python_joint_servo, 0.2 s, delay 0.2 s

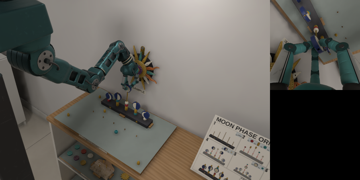R joints -3 41 70 -37 -93 -120, 618 -36 218, 0 -1 -100, -42 91 -1, 10, tips 0 -10 150, 17 10 152, -9 5 150. Torso joints 803. Base. Camera -302 -552 952, 72 37 -58, 50 -86 8
arm.servo_j([-0.057, 0.723, 1.222, -0.646, -1.626, -2.097])
arm.gripper.move(0.010)
arm.move_thumb(0.000, -0.010, 0.150)
arm.move_index(0.017, 0.010, 0.152)
arm.move_middle(-0.009, 0.005, 0.150)
torso.move(0.803)
base.move(0.000, 0.000, 0.000)

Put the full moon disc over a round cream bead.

arm.servo_j([-0.057, 0.715, 1.202, -0.646, -1.604, -2.080])
arm.gripper.move(0.000)
arm.move_thumb(0.000, -0.008, 0.149)
arm.move_index(0.007, 0.004, 0.148)
arm.move_middle(-0.004, 0.002, 0.147)
